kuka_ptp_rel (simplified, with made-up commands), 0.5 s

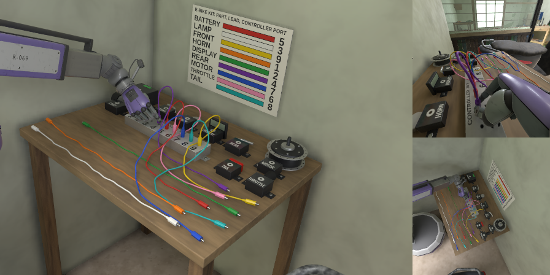R joints -25 71 149 -52 -82 164, 677 99 61, 60 -22 -77, -37 -93 -2, 0, tips 14 38 122, 16 60 122, 7 33 70, -8 29 64, -17 31 56. Torso joints 697. Base. Camera -42 -892 663, 61 63 -48, 75 -66 9

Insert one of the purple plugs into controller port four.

PTP_REL {A1 0.04, A2 -0.19, A3 0.8, A4 -0.03, A5 0.15, A6 0.13}
SET_thumb({thumb_x 2.7, thumb_y 14.0, thumb_z -8.1})
SET_index({index_x 3.2, index_y -13.8, index_z -6.6})
